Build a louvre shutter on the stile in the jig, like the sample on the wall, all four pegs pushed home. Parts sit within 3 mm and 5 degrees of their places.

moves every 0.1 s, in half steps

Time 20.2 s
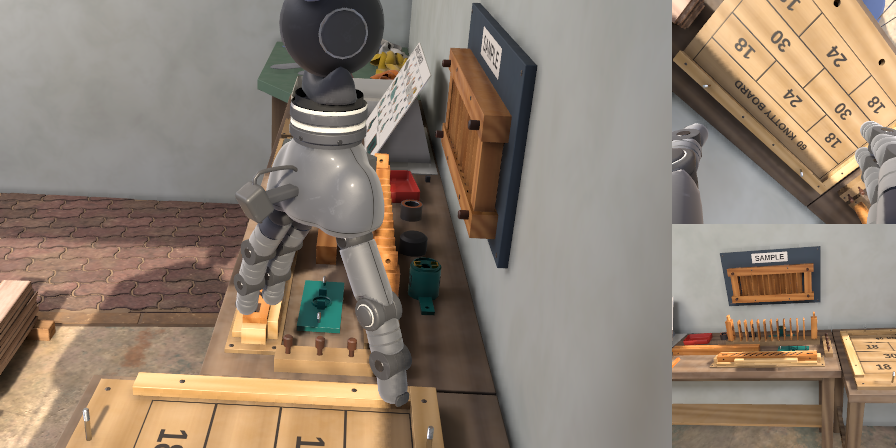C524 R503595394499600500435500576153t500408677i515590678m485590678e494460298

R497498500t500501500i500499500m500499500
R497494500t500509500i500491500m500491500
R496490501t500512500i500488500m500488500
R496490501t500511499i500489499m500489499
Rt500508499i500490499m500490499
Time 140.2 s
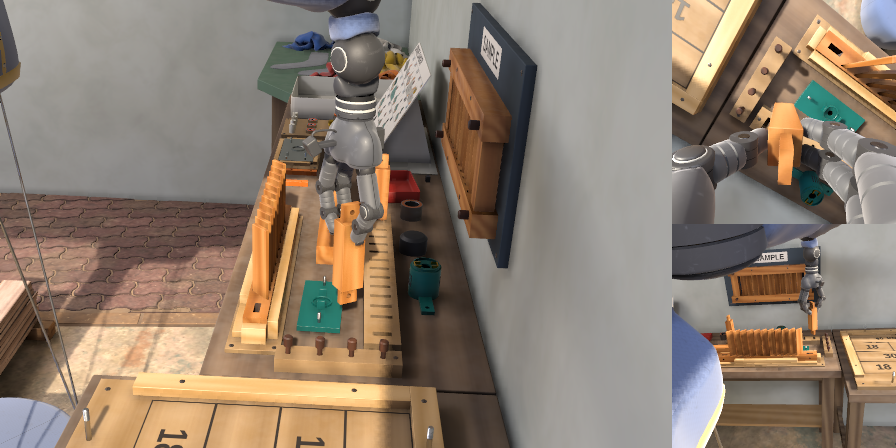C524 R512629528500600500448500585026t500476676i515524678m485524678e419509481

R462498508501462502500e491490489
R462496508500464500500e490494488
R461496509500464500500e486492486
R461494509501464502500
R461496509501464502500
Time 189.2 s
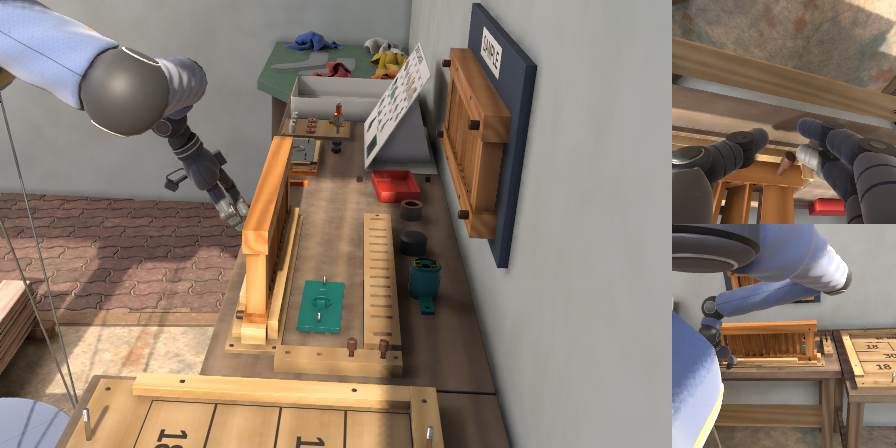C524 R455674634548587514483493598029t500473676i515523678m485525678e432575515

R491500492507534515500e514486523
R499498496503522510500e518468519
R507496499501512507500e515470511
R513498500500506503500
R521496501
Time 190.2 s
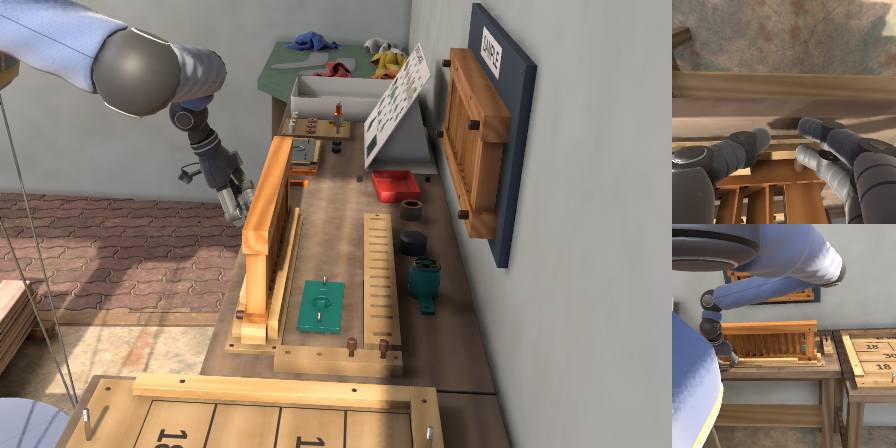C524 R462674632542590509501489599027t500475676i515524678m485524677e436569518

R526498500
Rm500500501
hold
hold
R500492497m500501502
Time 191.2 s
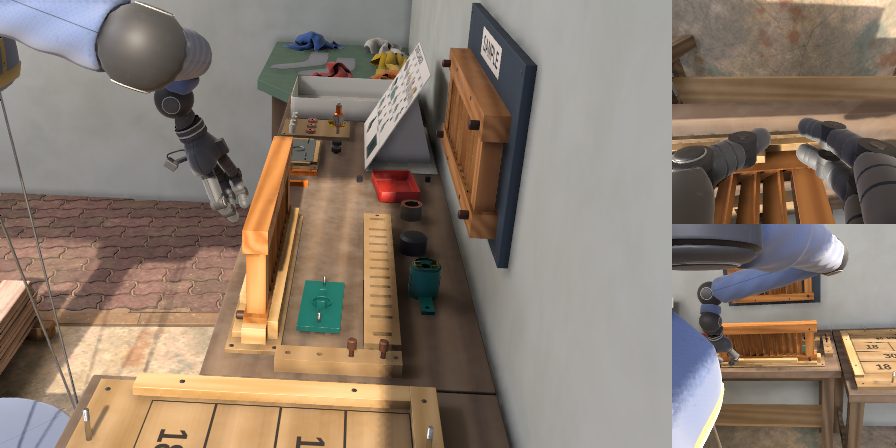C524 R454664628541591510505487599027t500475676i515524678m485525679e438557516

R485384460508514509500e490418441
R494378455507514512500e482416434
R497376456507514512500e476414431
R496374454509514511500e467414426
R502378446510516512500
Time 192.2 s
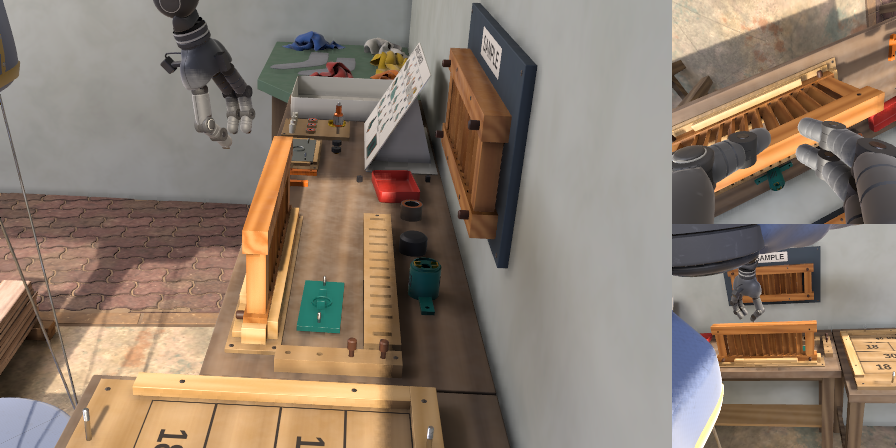C524 R459613592530593519541469586027t500475676i515524678m485524678e412520472

R558496395518528503500e404530406
R553498404515526503500
R551500408515524503500e418540433
R557494400517526502500
R558498389518528503500
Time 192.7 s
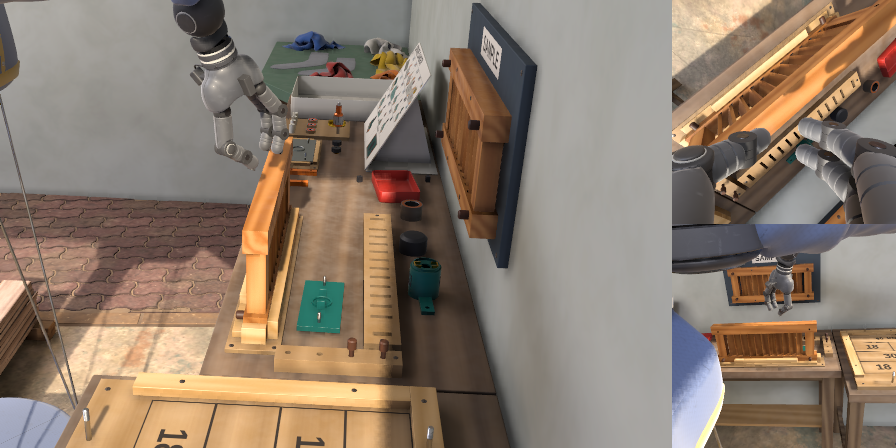C524 R476613565532591526562459567027t500475676i515524678m485524678e390528452

R560498385518530503500
R563500388520530502500e433516460
R561508389523532502500e441516466
R559520393527536501500e440526469
R557540400531540500500e440536472
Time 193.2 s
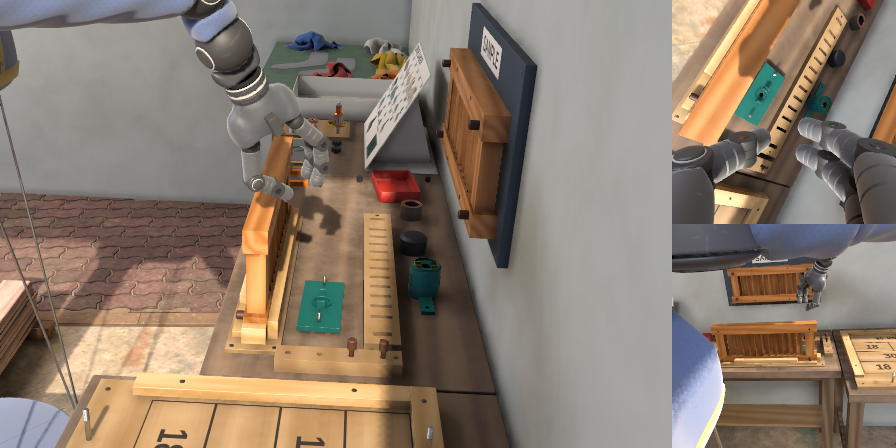C524 R493615534538586535579451536027t500475676i515524678m485524678e372533441

R552562410537542498500
R544582424542544494500
R535594439545544491500
R527598457545542491500
R520600471542540491500e469562497
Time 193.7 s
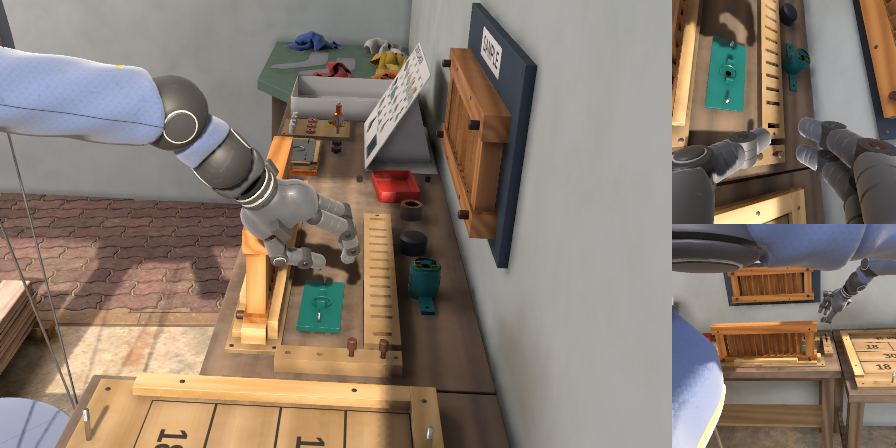C524 R506638515555569546582446483027t500475676i515524678m485524678e359548437

R516602479542540491500e476564502
R516600482541538490500e486572509
R516592492532530492500
R520576502520520493500
R519554513510510497500
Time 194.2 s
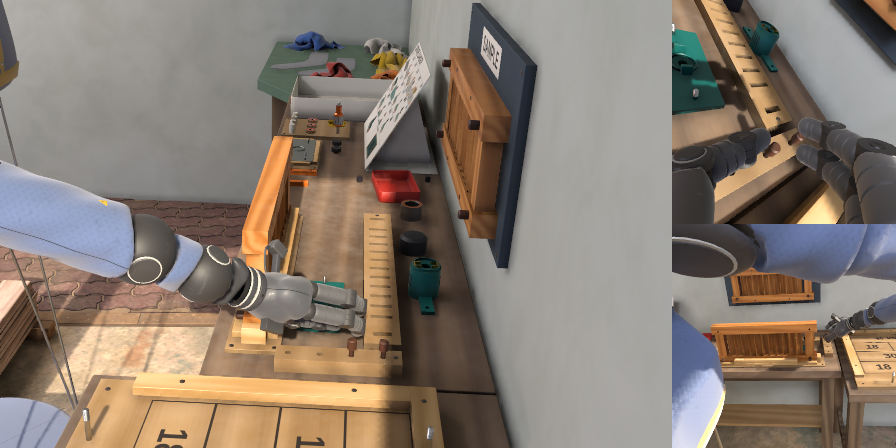C524 R512662509572551547569453445027t500475676i515524678m485524678e357564439

R511532517
R504512515
hold
hold
hold
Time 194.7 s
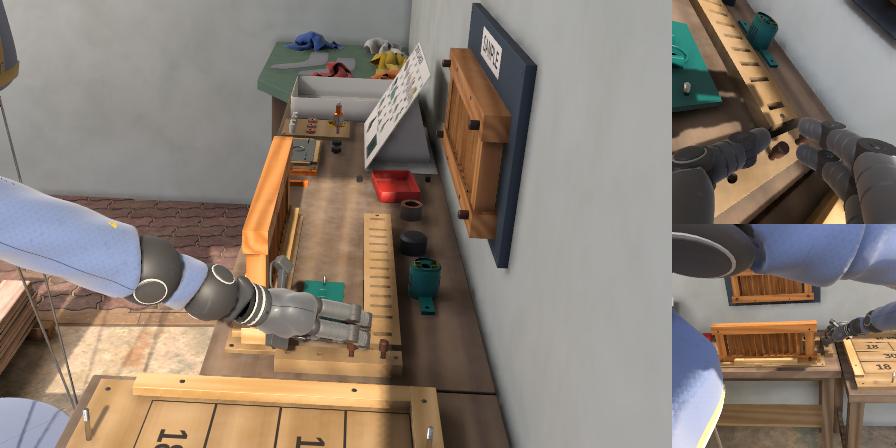C524 R514667511573550546568454443027t500475676i515524678m485524678e359568441

hold
hold
R500496503
R500496503
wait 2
R498500504t500504500i500495500m500494500
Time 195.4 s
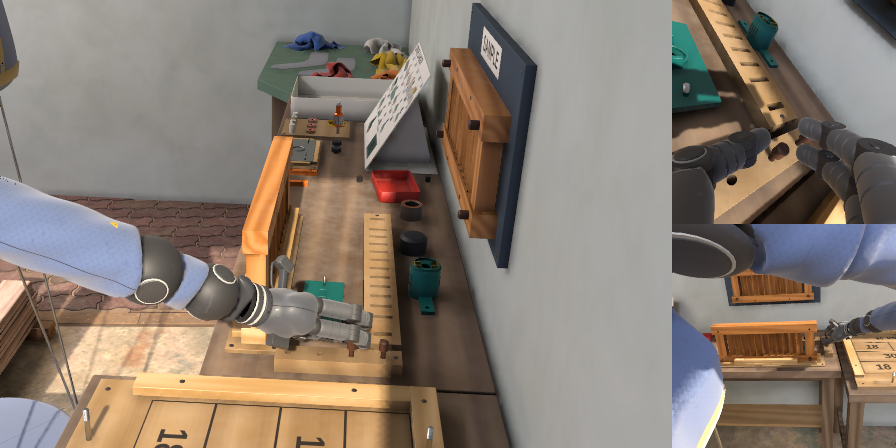C524 R514667511573550546568454443027t500475676i515524678m485524678e360568441

R498502504
R498504501t500504500i500495500m500494500
R498502501t500504500i500495500m500494500
R498502501t500504500i500495500m500494500
Rt500504500i500495500m500494500
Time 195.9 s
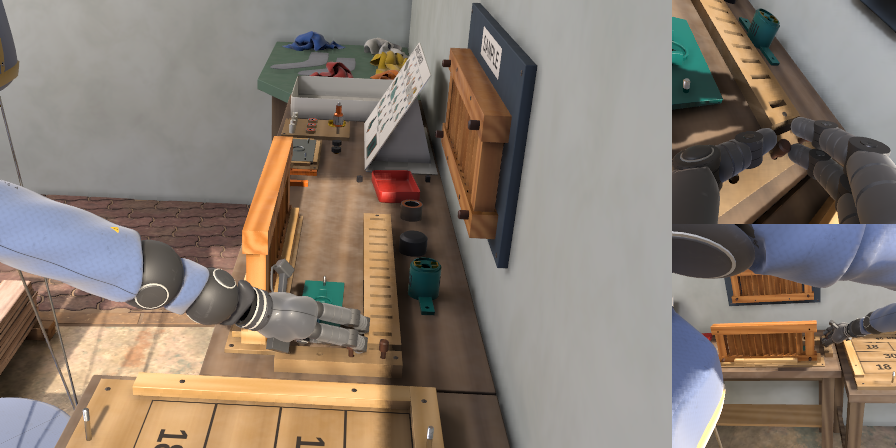C524 R514669511573550546568454443011t500481676i515516678m485515679e360569442

Rt500504501i500495500m500494500
R498496504t500499500i500495500m500499499
Ri500495500
Ri500495500
Rt500505499i500499499m500496499
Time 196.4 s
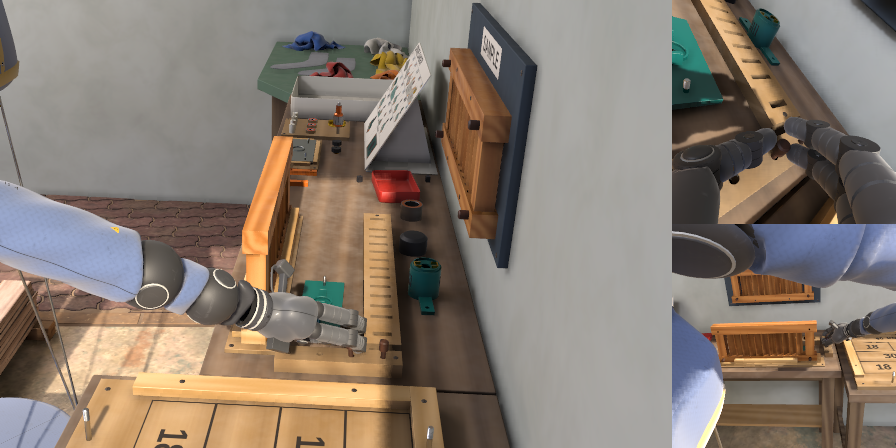C524 R514669511573550546568454443008t500481676i515509678m485514678e360569442

Rt500510497i500496498m500492498
Rt500515495i500493496m500488496
R498494501t500521490i500487493m500480491
R498490501t500525487i500485492m500475488
R497478503m500474488
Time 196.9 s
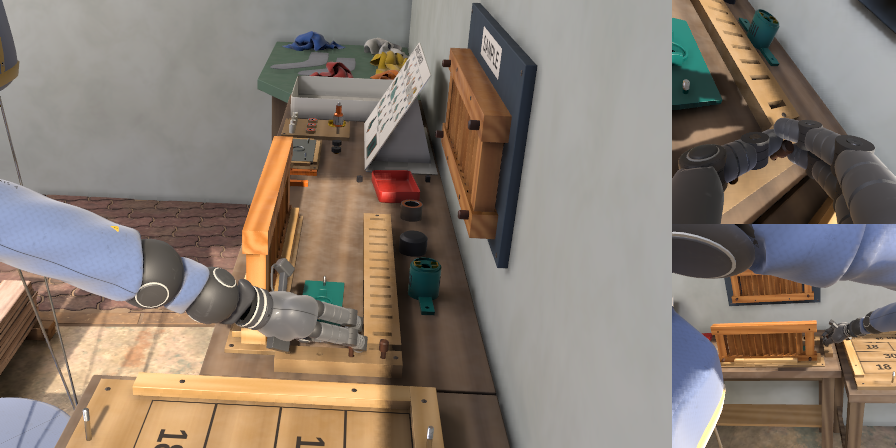C524 R514668511573550546568453443000t500488675i515499672m485514679e360569442

R497462503m500473487
R490444501499498498500i500492496e490472488
R476434499495494497500e476460481
R445444494485486494500t500520490i500494497m500474488e458458475
R416462489477478491500t500515493i500498499m500478490e439456470
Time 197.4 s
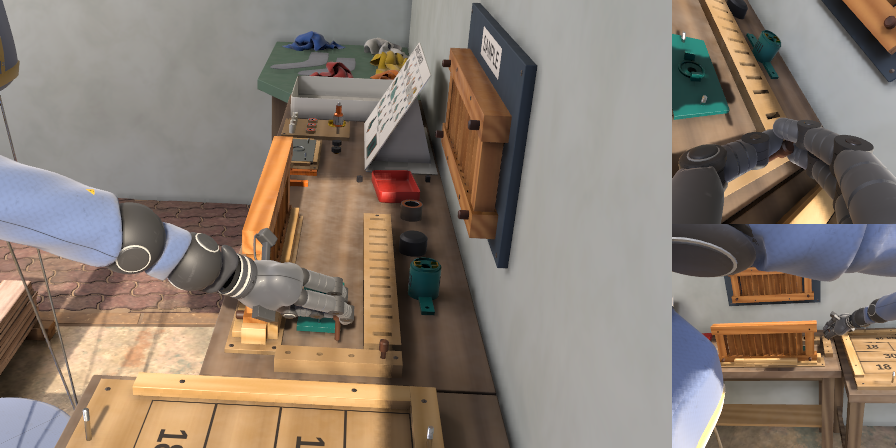C524 R506655510572551547570447452000t500488675i515498673m485514679e353560437

R393472485470470486500t500513495i500499500m500480492e428454469
R378476482467466486500t500516493i500497499m500477490e415452469
R372478481466466484500t500519491i500494497m500475489e409448472
R372478484464464485500t500522489i500492496m500473487
R378476487464464485500t500523488i500491495m500472486
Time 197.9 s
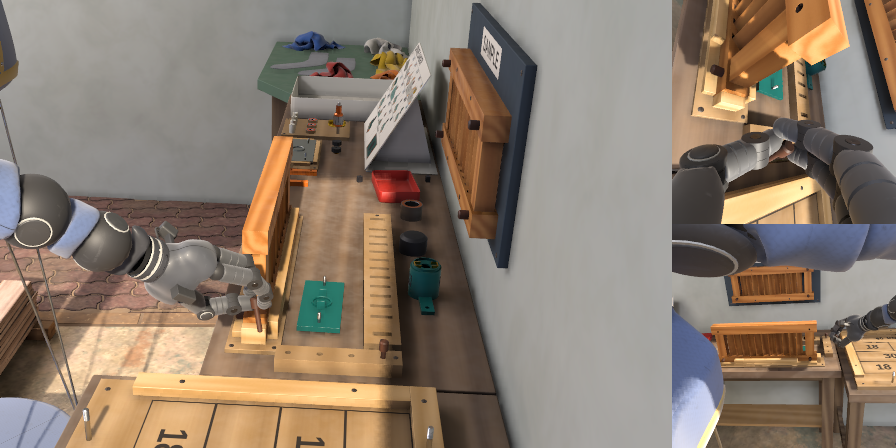C524 R473649505565557551569428493000t500488675i515498673m485514679e330546429

R387476490464462485500m500471486
R403478500458456483500
R422478510451452478500
R446478519447448477500
R463478528445446478500
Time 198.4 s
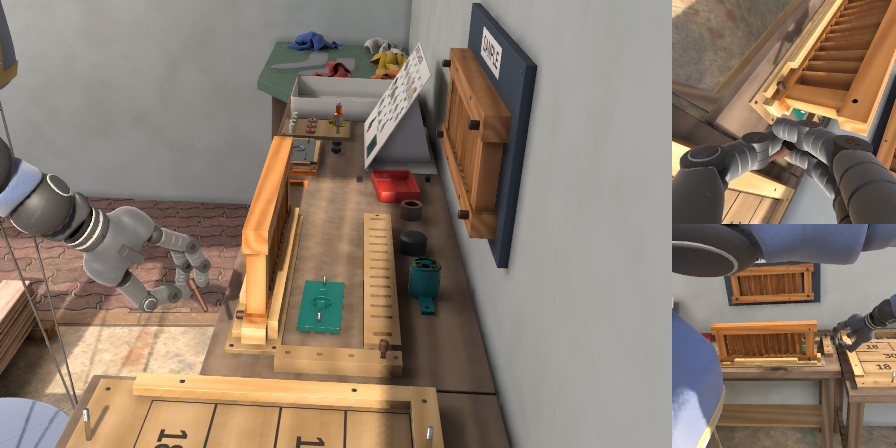C524 R452644507556567549544426551000t500488675i515498673m485514679e313536427

R478480534445446478500
R489480537444446476500
R495480541444446476500
R499482543445446478500
R500484544445448478500
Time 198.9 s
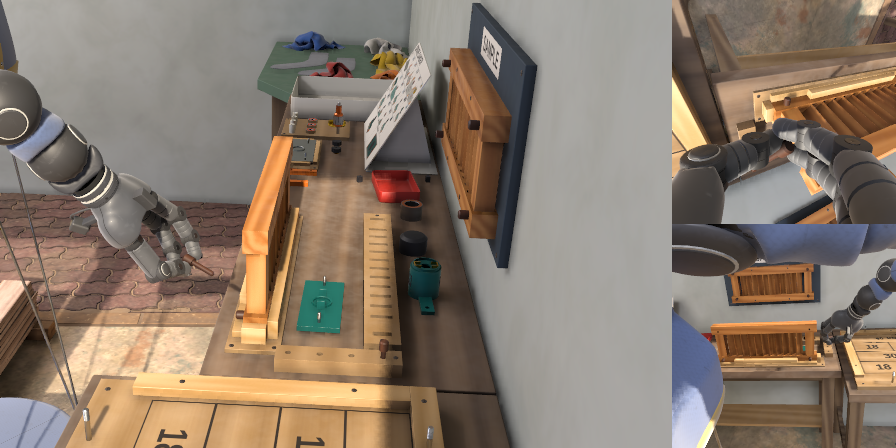C524 R450640516550578538492460591000t500488675i515498673m485514679e318537427

R503482544447450477500
R503484541451454478500
R504488536456460482500e541506505
R511494535464468485500
R517498536473476489500
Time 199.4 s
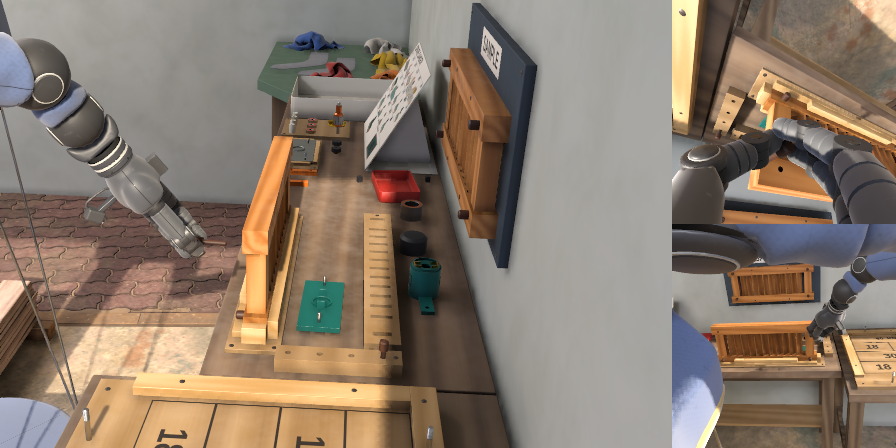C524 R452638525553581525454502589000t500488675i515498673m485514679e330540428

R519504529485486494500
R517504520495494497500t500520490i500493496m500472486
R506502511t500514494i500497499m500476489
R499498506t500509497i500501501m500480492
R498496504500500500500t500507497i500503501m500481492
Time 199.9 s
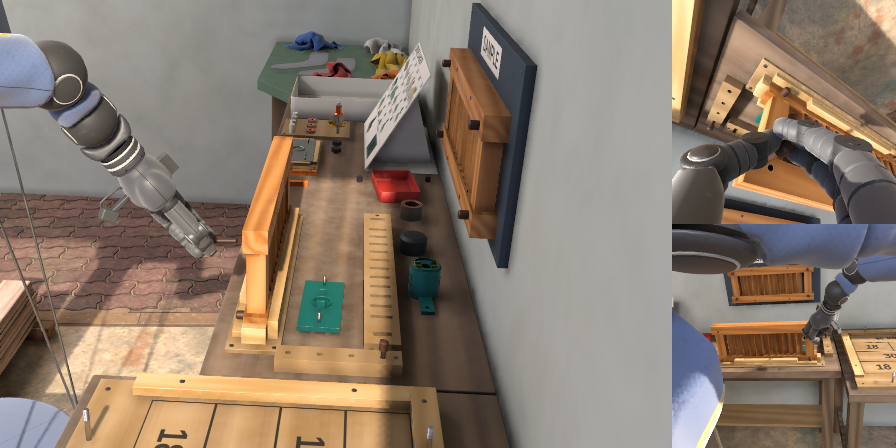C524 R455639529553581524450508586000t500486676i515499674m485513679e337542430

Rt500508497
Rm500482492
R502496509
R504494517500502500500
R508492522498504501500
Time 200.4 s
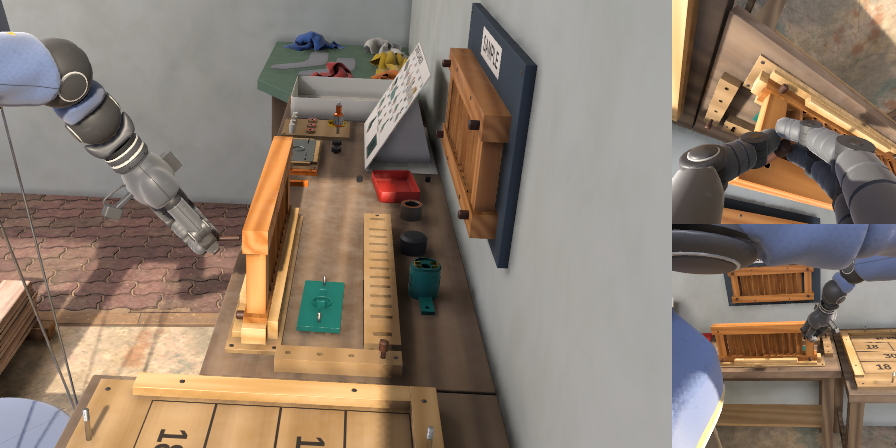C524 R456638531553581523450507586000t500486676i515501674m485513679e339543430

R511494519498504501500
R512496514
R512496505
R514494501
R520494502
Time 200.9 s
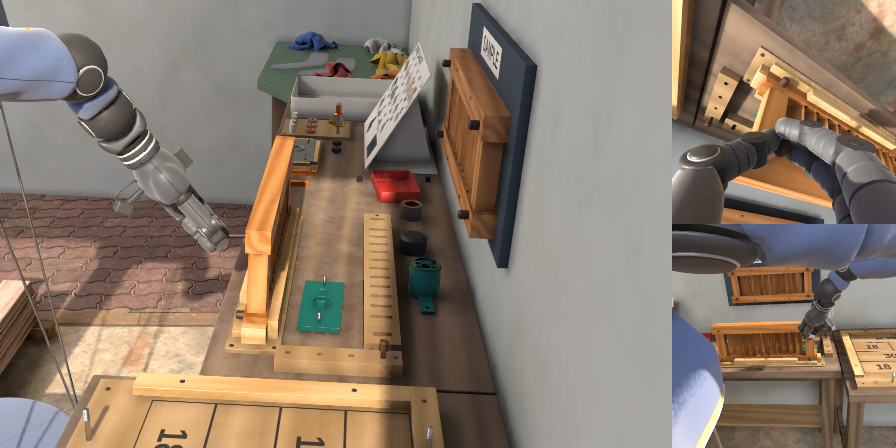C524 R460638532553582522452508587000t500486676i515501674m485513679e344544432

R521494503t500511496i500499500m500482492
R518494503t500514494i500496499m500479491
R510496502t500516492i500494497m500477489
R504496502t500519491i500493497m500475488
Rt500521490i500492496m500473486
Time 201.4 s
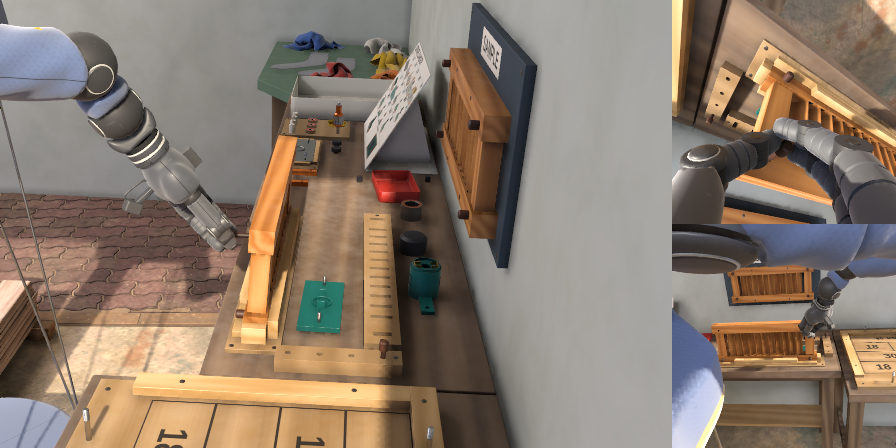C524 R463638533553582522451507587000t500487676i515498673m485513679e347545432

Rt500523489i500491495m500470485
R498496501
Ri500491495
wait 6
Rt500521489i500493495m500471485
Rt500510496i500497498m500485494
Rt500499500i500501500m500500501
